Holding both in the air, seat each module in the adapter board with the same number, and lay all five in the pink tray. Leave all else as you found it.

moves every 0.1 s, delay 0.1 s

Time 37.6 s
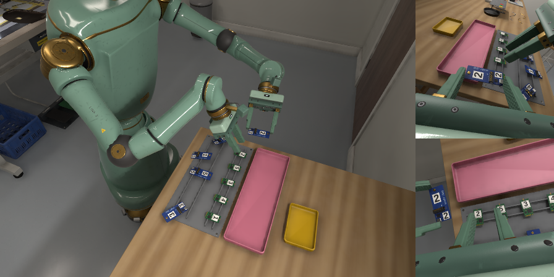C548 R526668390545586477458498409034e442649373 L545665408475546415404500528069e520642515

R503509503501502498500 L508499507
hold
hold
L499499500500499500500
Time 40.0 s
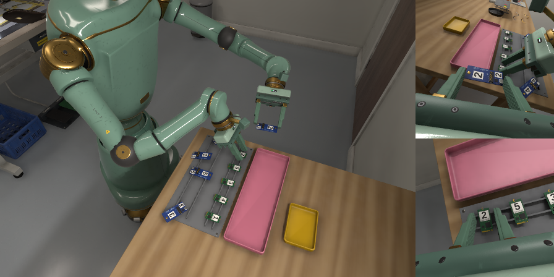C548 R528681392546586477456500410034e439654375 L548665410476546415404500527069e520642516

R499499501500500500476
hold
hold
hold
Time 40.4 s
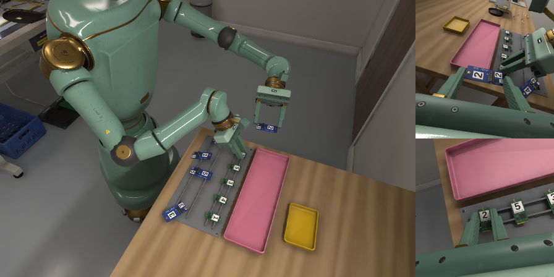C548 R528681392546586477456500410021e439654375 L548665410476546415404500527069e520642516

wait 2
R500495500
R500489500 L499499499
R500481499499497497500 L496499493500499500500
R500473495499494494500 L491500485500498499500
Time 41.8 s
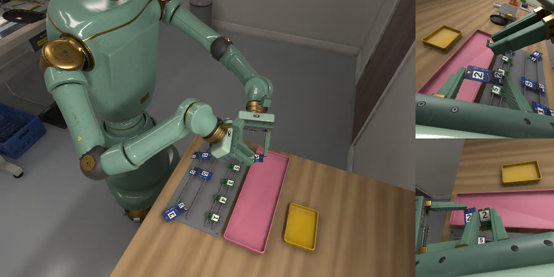C548 R530656365574566491486502401021e423647358 L530666375487546412401501515069e511641491

R500506494498496495500 L483500469500495500500
L489499480500496499500
L495499491
hold
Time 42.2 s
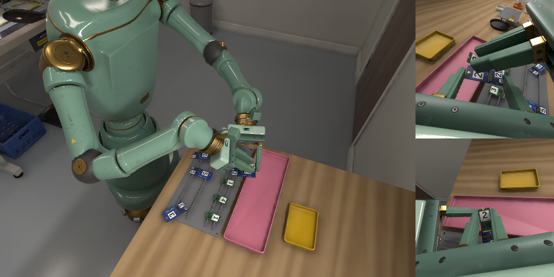C548 R530658363578563492490501401021e420649358 L525666365492546412400501510069e506640482

hold
L500500501
hold
R500499501
L500500501
R500500501
hold
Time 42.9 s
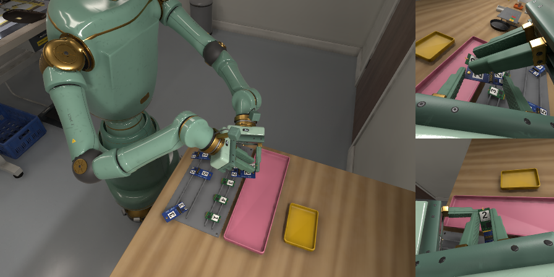C548 R530658363577563492490501401021e420649358 L525667365492546412400501510069e506640482

hold
hold
R499502501
R499505501
R498507501
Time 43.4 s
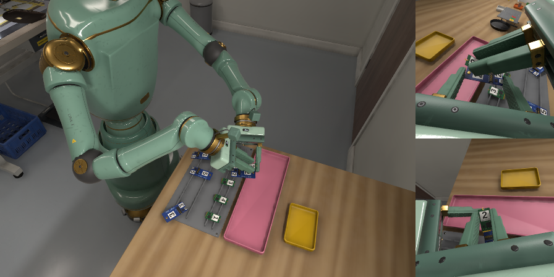C548 R530660363577563493490501401021e420649358 L525667365492546412400501510069e506640482

R499508500499500500500
R499507500
R499504501
R499501501
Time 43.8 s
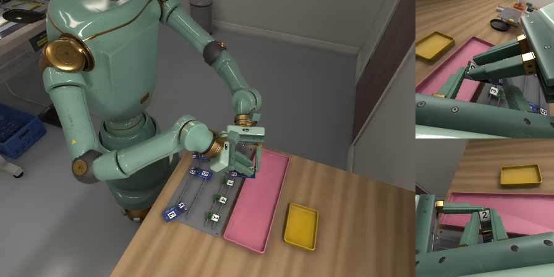C548 R529663363577563492490500401021e419651358 L525667365492546412400501510069e506640482

hold
hold
R499500500499500500500
R499501501498500500500
R498501501
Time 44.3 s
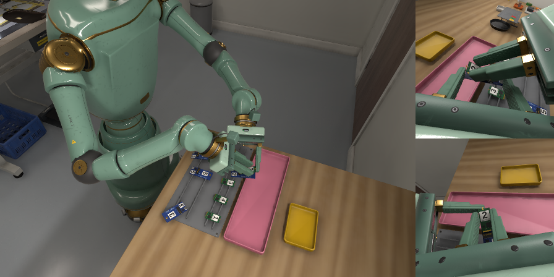C548 R529663363577563491490498401021e418651358 L525667365492546412400501510069e506640482

R497501501
R495502501501501500500
R494502501
R494503501
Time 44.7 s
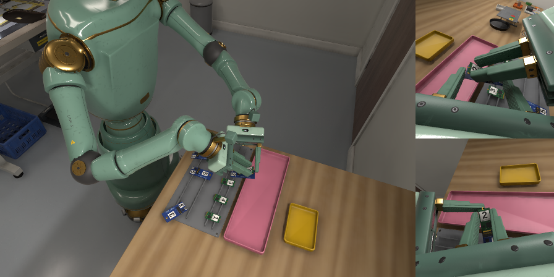C548 R528663364578562491489499401021e417651358 L524667365491547412401501511069e506640482

R494503501500501501500
R494504501
R494504501
R494504501
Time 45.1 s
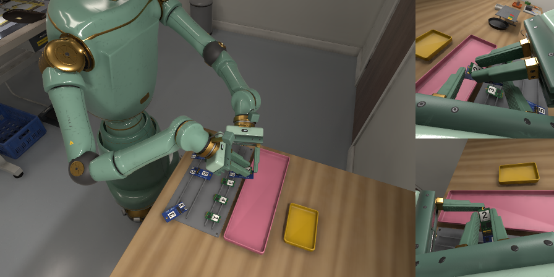C548 R527664364578561490488499401021e416652358 L523667366490547412401500511069e506640482

R494504501
hold
hold
R496502501501501501500
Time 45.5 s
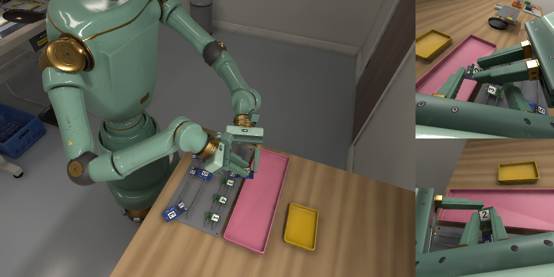C548 R526664364578562490488499401021e415652358 L524667365490547412401500511069e506640482

hold
hold
R499501501500499502500
R501500501
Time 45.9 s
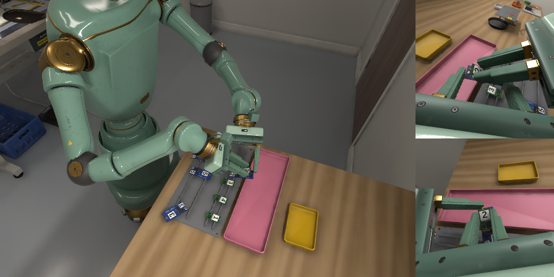C548 R527664364578562490488499401021e415652358 L524667365491547412401501511069e506640482

R502499501500498501500
R503499501499498501500
R502499500
R502499500
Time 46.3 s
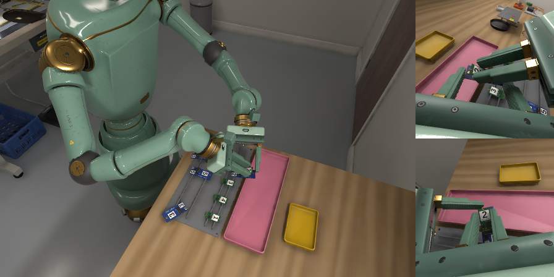C548 R528664364577563491490498401021e417651358 L525667365492546412400501510069e506640482

hold
hold
hold
L498499501500501501512
hold
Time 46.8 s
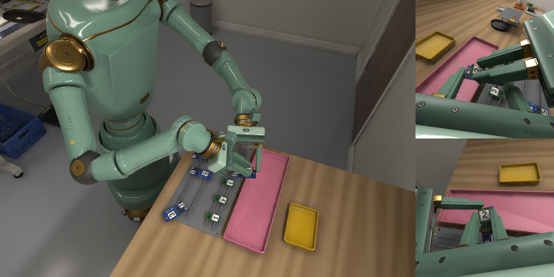C548 R528664363577563491490498401021e417651358 L525667365492546412400501510081e506640482

L498499501500500500500
L500500501
hold
hold
